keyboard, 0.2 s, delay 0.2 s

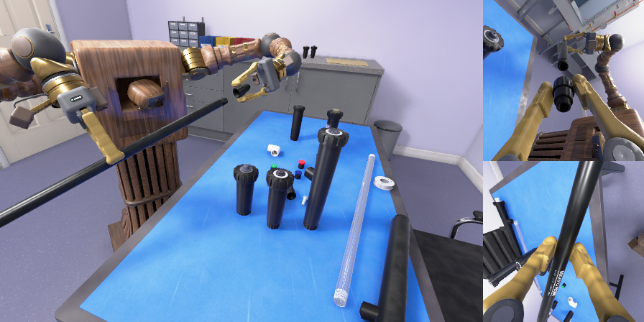R -235 228 396, 52 82 -25, -49 53 69, 20. L 7 154 639, -69 26 -67, -39 -92 5, 27. Camera 418, 2 50 87, 100 -4 0

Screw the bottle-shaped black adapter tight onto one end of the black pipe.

R> x20 L> x26
